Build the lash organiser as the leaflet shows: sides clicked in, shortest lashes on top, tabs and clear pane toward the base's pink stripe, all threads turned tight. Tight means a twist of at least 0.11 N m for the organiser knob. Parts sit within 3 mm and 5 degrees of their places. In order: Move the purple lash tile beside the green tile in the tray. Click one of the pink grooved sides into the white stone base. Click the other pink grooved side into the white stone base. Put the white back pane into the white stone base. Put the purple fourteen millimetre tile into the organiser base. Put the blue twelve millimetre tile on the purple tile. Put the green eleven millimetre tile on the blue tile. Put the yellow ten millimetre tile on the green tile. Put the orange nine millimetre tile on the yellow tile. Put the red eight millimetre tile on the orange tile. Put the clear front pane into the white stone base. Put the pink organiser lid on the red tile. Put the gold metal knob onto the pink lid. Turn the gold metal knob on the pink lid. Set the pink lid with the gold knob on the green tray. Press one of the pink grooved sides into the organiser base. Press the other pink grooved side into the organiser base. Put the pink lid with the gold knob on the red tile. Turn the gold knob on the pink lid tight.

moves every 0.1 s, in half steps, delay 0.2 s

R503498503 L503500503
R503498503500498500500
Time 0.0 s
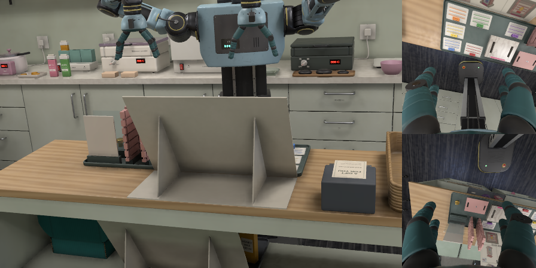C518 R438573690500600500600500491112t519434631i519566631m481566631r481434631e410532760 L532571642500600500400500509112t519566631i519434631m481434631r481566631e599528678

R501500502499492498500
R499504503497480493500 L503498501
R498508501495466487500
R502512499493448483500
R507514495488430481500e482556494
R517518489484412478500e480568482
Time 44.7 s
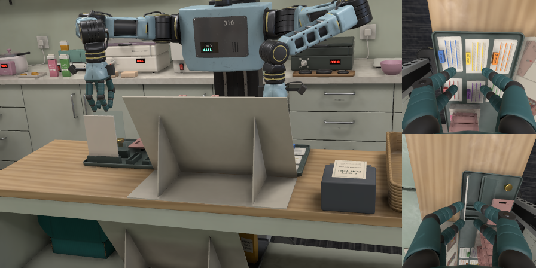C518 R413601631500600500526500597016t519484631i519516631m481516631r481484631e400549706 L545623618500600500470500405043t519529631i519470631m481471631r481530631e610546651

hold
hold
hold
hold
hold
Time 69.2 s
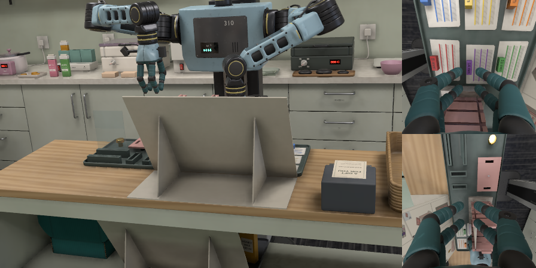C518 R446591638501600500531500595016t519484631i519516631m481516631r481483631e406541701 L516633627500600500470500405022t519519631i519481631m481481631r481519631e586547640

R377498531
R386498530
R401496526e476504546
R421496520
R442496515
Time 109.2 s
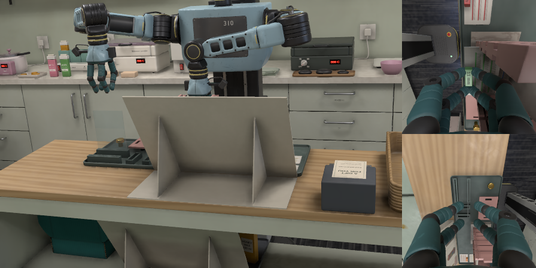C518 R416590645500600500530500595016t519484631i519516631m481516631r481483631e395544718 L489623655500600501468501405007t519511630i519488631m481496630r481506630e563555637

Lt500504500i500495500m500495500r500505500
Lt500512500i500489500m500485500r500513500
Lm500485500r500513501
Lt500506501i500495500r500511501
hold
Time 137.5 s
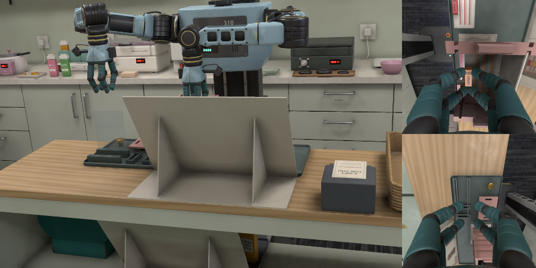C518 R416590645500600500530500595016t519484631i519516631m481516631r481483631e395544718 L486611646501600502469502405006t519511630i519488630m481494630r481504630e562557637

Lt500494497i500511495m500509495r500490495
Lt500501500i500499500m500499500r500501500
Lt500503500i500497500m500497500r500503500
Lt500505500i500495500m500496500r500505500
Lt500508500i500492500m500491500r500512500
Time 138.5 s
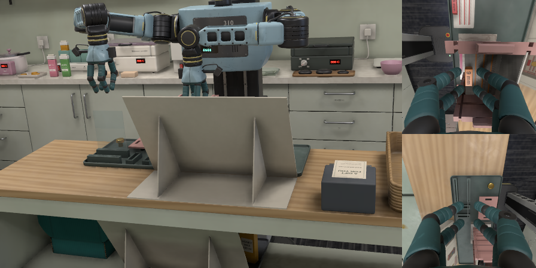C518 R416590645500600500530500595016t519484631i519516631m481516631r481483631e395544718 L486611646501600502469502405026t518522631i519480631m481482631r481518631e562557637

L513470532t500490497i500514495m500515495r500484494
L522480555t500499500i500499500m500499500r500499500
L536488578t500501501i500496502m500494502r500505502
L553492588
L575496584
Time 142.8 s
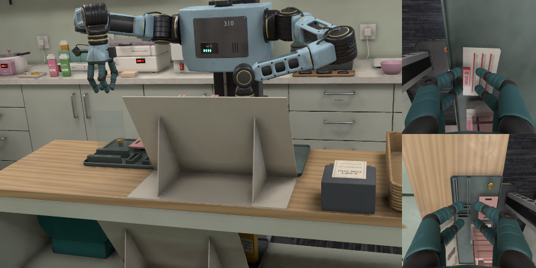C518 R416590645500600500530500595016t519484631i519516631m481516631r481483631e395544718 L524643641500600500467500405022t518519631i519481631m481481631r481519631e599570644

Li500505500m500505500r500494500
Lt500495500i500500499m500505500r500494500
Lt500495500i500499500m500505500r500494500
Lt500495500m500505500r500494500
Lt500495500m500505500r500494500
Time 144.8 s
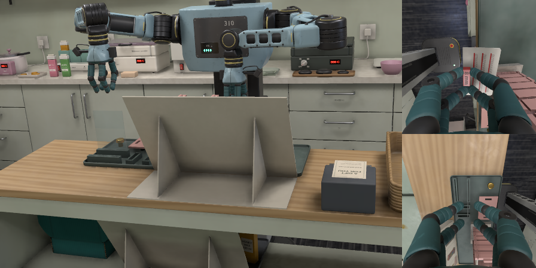C518 R416590645500600500530500595016t519484631i519516631m481516631r481483631e395544718 L513615664500600494463494407007t518508631i519484631m481494630r481504630e584559638

L416460533497504502500t500485492i500525488m500522487r500480488
L438470510t500484492i500526487r500478487
L461480493t500484491i500527486m500523486r500477486
L481490491t500483491i500529485m500525485r500476485
hold
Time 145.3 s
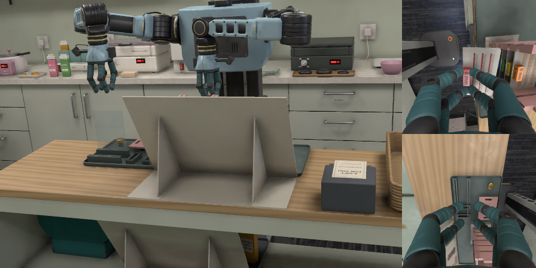C518 R416590645500600500530500595016t519484631i519516631m481516631r481483631e395544718 L495607670499600492461493408007t518507630i519484631m481494630r481504630e563555637

Lt500482490i500531483m500527483r500475483
Lt500481490i500532483m500528482r500474483
Lt500480489i500533481m500528481r500473481
L503498500i500534480m500529480r500472480
Lt501479488i500535479m500530479r500471479
Lt501478487i500536478m500531478r500470478
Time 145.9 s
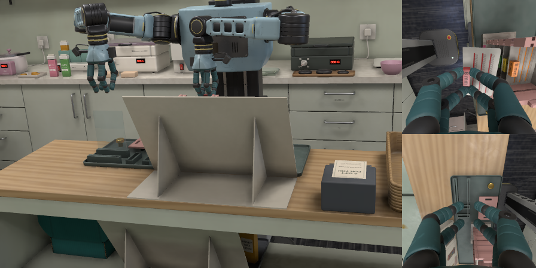C518 R416590645500600500530500595016t519484631i519516631m481516631r481483631e395544718 L494607669498600492461492408006t518507630i519484631m481494630r481504630e563555638

Li500537477m500532477r500469477
Lt500477486i500537476m500533476r500468476
Li500538475m500534474r500468475
L501500494498500501500
L500498483498498504500
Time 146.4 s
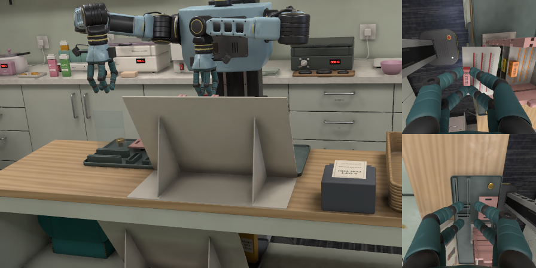C518 R416590645500600500530500595016t519484631i519516631m481516631r481483631e395544718 L494606669498600492461492408006t519507630i519485631m481494630r481504630e563554638

L497498475
L497496475498498504500
L500496480
L505498487
L507498490501498502500
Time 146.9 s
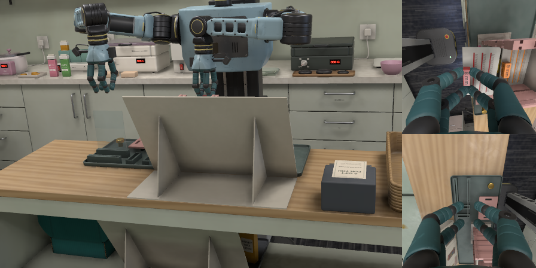C518 R416590645500600500530500595016t519484631i519516631m481516631r481483631e395544718 L493606665496600491462490408006t519507630i519485631m481494630r481504630e565555637

L503498490501494502500
L497498490501490502500
L490500490498486501500
L490502493498486501500
L494502495
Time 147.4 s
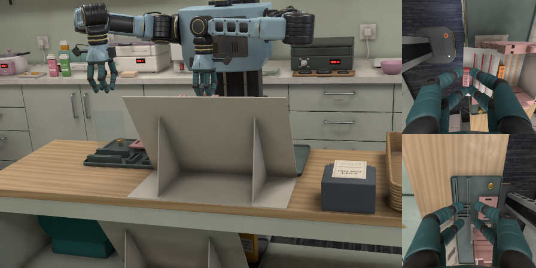C518 R416590645500600500530500595016t519484631i519516631m481516631r481483631e395544718 L493606662496600491467491406006t518507630i519485631m481494630r481504630e566555637

L497502495
L498500494
L497496490504500499500
L497490485513500498500
L497490485517500496500
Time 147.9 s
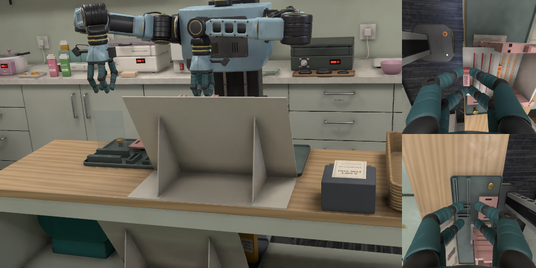C518 R416590645500600500530500595016t519484631i519516631m481516631r481483631e395544718 L491606660496600491471491405006t519507630i519485631m481494630r481504630e564555637

L500492490
hold
hold
hold
hold
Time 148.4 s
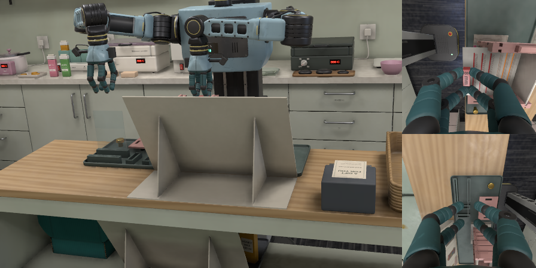C518 R416590645500600500530500595016t519484631i519516631m481516631r481483631e395544718 L491605658498600499470498404006t519507630i519485631m481494630r481504630e565556637

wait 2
L499498496502502499500
L496498488506502498500
L494498477i501539474
L492498469
L490498463
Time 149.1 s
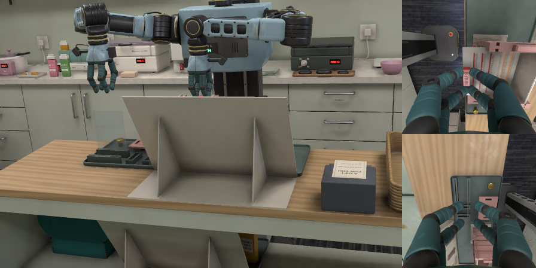C518 R416590645500600500530500595016t519484631i519516631m481516631r481483631e395544718 L490605656499600501470501405006t519507630i519485631m481494630r481504630e564556637

L488498459
L489498461
L491498467
L494498475
L497500482
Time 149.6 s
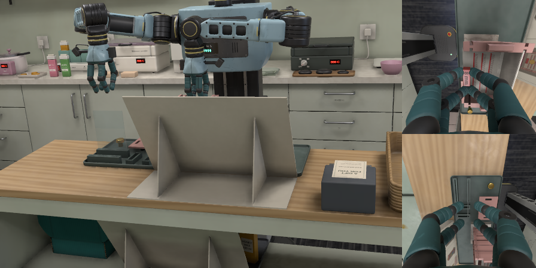C518 R416590645500600500530500595016t519484631i519516631m481516631r481483631e395544718 L487605647500600502470502405006t519507630i519485631m481494630r481504630e563556637

L499500488
hold
hold
hold
R504520502 Lt500483491i501531483m500527483r500474483
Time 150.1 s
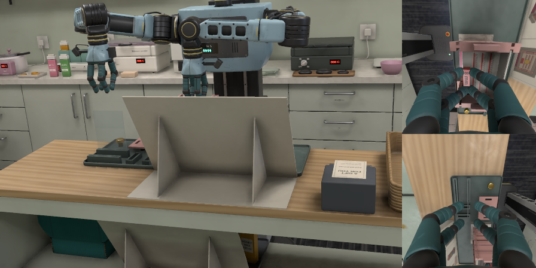C518 R416590645500600500530500595016t519484631i519516631m481516631r481483631e395544718 L486605645499600501470501405006t519507630i519485631m481494630r481504630e563556637

R504540502 Lt500494497i500511495m500510495r500491495
R503554500 Lt500501500i500499500m500499500r500501500
R501552502 L502496503t500503500i500497500m500497500r500503500
R501534502 L503482508497502500500t500505500i500495500m500495500r500505500
R502516503 L507470517t500509500i500493500m500492500r500510500
L516470540i500495500m500492500r500510501
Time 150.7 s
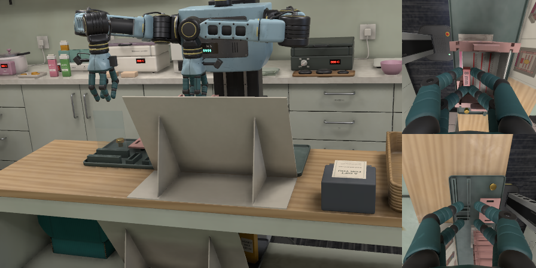C518 R416599645500600500530500595016t519484631i519516631m481516631r481483631e395547718 L486604645499600501469501405013t519510631i519481631m481491631r481507630e563556637

L531480561499500498500t500505500i500501500
R504498502 L561486565i500505500
L590488554
L619490528
L634494505r500501500
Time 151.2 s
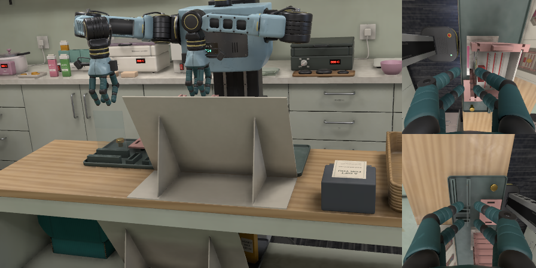C518 R416600645500600500530500595016t519484631i519516631m481516631r481483631e394547719 L495599656500600499469499405021t519518631i519481631m481483631r481516631e569553637

L640500483
L640506472
L638512463e644508557
L636514460
L633516456
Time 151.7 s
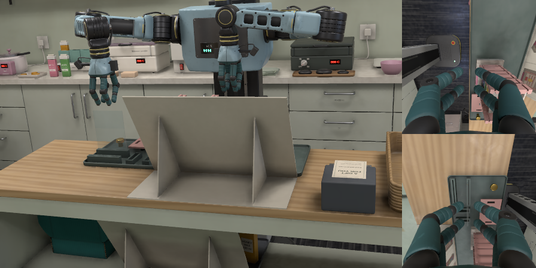C518 R416600645500600500530500595016t519484631i519516631m481516631r481483631e394547719 L523599652499600499469499405020t519518631i519482631m481483631r481517631e599556643

L629518457
L619516460
L606514466
L585510474
L562508480
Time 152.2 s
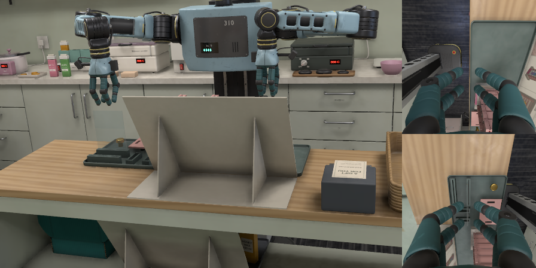C518 R416600645500600500530500595016t519484631i519516631m481516631r481483631e394547719 L548603644499600500469500405020t519518631i519482631m481483631r481517631e624558662

L536506489
hold
hold
hold
L501498502
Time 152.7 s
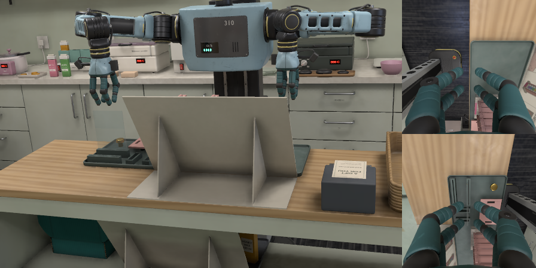C518 R416600645500600500530500595016t519484631i519516631m481516631r481483631e394547718 L558604640500600500469500405020t519518631i519482631m481483631r481517631e628558669

hold
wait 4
R498512501
R498526501
R500536500500502500500
R500536500
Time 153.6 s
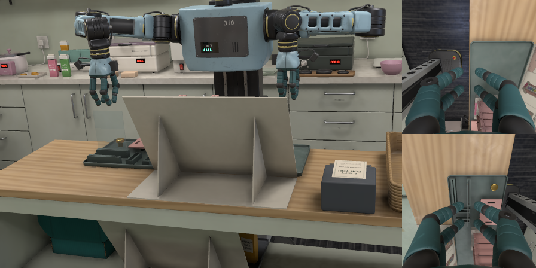C518 R416602645500600500530500595016t519484631i519516631m481516631r481483631e394548718 L558604640500600500469500405020t519518631i519482631m481483631r481517631e628558669

R501530502
R501524502
hold
R501506502
hold
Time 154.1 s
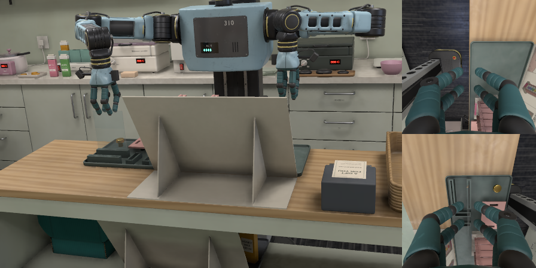C518 R416608644500600500531500595016t519484631i519516631m481516631r481483631e394550718 L558604640500600500469500405020t519518631i519482631m481483631r481517631e628558669

hold
hold
Rt500504500i500495500m500496500r500505500
hold
Ri500495500r500505500
Rt500504500i500495500m500496500r500505500
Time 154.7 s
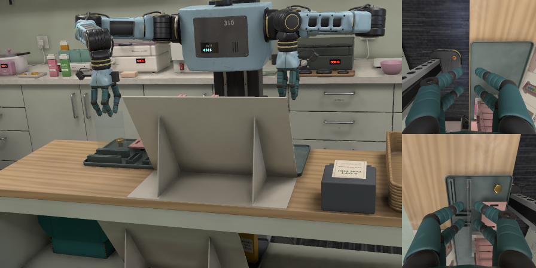C518 R416608644500600500531500595011t519486631i519513631m481514631r481486631e394550718 L558604640500600500469500405020t519518631i519482631m481483631r481517631e628558669

Rt500504500i500495500m500496500r500505500
Rt500504500i500495500m500496500r500505500
Rt500504500i500495500m500496500r500505500
Rt500504501i500499500m500496501r500501500
Rt500499500i500500499m500498500
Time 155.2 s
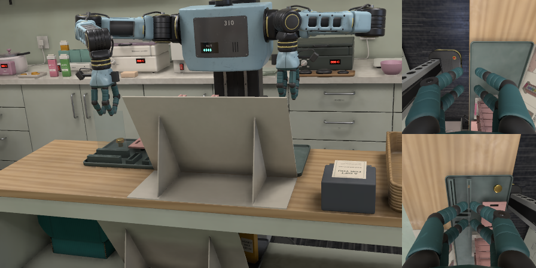C518 R416608644500600500531500595001t519491631i519508632m481509631r481492632e394550718 L558604640500600500469500405020t519518631i519482631m481483631r481517631e628558669

Rt500510494i500481490m500484491r500518490
Rt500521486i500465476m500469478r500534477
Rt500529480i500458464m500460466r500542464
R500496503t500527481i500460465m500462467
R500480503r500540465
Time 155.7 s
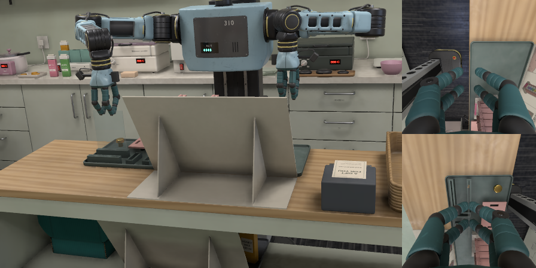C518 R416608644500600500531500595000t519494630i519506631m481506630r481494631e394550718 L558604640500600500469500405020t519518631i519482631m481483631r481517631e628558669

R501462502
R504450502t500526482
R508444501
R521440502
R537434500499500498500
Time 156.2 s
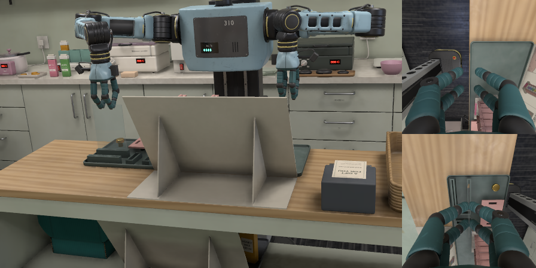C518 R417600644500600500531500595000t519494629i519506630m481506630r481494631e394548718 L558604640500600500469500405020t519518631i519482631m481483631r481517631e628558669

R556422499500500497500
R568412498499500496500
R578402499499500496500
R582398498499500496500e532452465
R586396500501500494500e538448463
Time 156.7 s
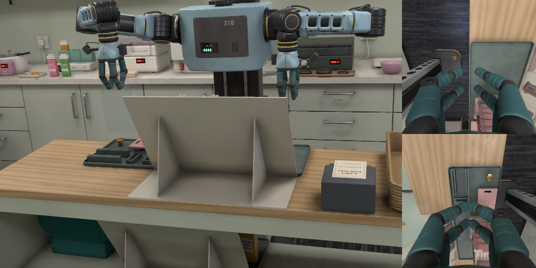C518 R430582644502600499531500595000t519494629i519506630m481506630r481494631e397542714 L558604640500600500469500405020t519518631i519482631m481483631r481517631e628558669

R589400501501500494500
R596408503498500494500
R605418506498500494500
R613434510498500494500
R621450514500500493500
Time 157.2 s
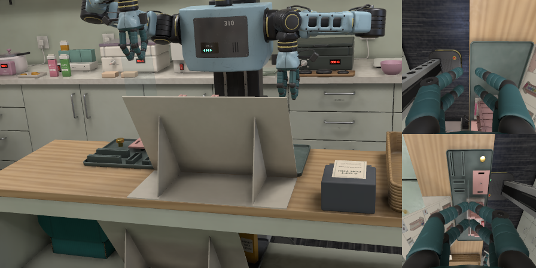C518 R450562643506600498531500595000t519494629i519506630m481506630r481494630e406531706 L558604640500600500469500405020t519518631i519482631m481483631r481517631e628558669

R626468518500500493500
R626482521
R614494522498500494500
R598500521
R579504517e534486483
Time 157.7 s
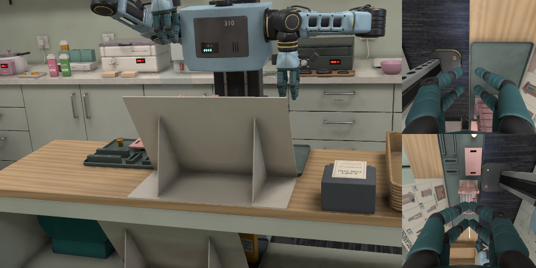C518 R475556646509600498531499595000t519494629i519506630m481506630r481494630e417525698 L558604640500600500469500405020t519518631i519482631m481483631r481517631e628558669

R559504514499500496500e528488487
R534502510
hold
hold
hold
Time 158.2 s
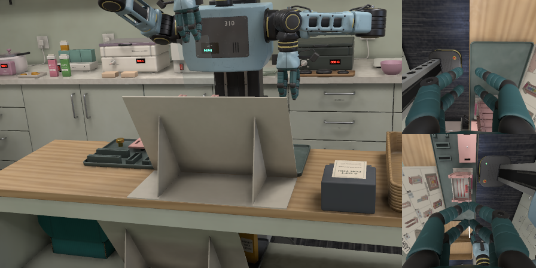C518 R487557649511599498531499595000t519494629i519506630m481506630r481494630e423523695 L558604640500600500469500405020t519518631i519482631m481483631r481517631e628558669

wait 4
Rt500526483i500460466m500462466
hold
hold
R497514500
R498528497
R498538497502502499500
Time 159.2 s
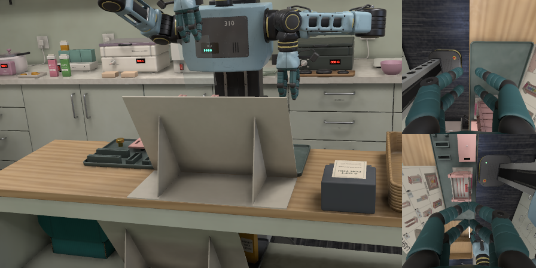C518 R487557648511599498531499595000t519494629i519506630m481506630r481494630e422523695 L558604640500600500469500405020t519518631i519482631m481483631r481517631e628558669

R500534500
R495522503500500500500
R490510507
R489502508
R489500508
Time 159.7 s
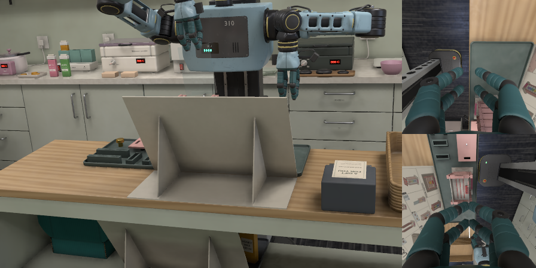C518 R486564648511599498532498595000t519494629i519506630m481506630r481494630e421526695 L558604640500600500469500405020t519518631i519482631m481483631r481517631e628558669

hold
hold
R497500502
hold
hold
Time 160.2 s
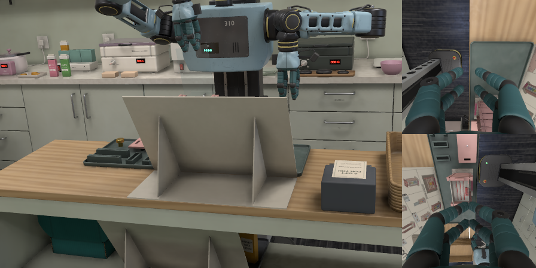C518 R485564648511599498531498595000t519494629i519506630m481506630r481494630e420526696 L558604640500600500469500405020t519518631i519482631m481483631r481517631e628558669

R502498503
R508498504
R511500509
R508502514
R506504518
R503504518
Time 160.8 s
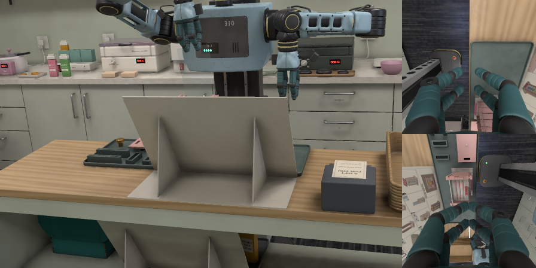C518 R487564649511599498531499595000t519494629i519506630m481506630r481494630e420526695 L558604640500600500469500405020t519518631i519482631m481483631r481517631e628558669

R502504516
hold
R497498502
R495496493
R492494489
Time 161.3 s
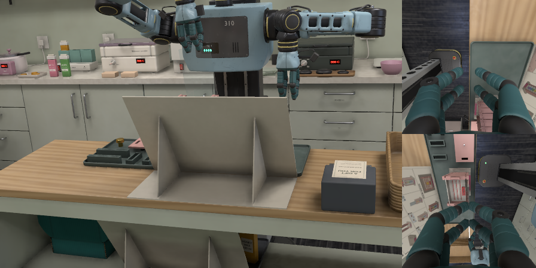C518 R487565651511599498531499595000t519494629i519506630m481506630r481494630e420526696 L558604640500600500469500405020t519518631i519482631m481483631r481517631e628558669

R490494485
R490494490
R492498496501498502500
R499502506501498504500
R503506510500496507500
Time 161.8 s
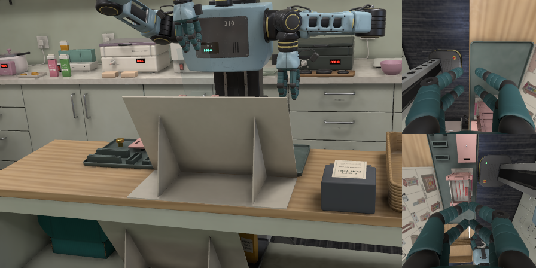C518 R486564648511599498531498595000t519494629i519506630m481506630r481494630e420526695 L558604640500600500469500405020t519518631i519482631m481483631r481517631e628558669

R508508511501498509500
R509508506503498510500
R507506503
hold
hold
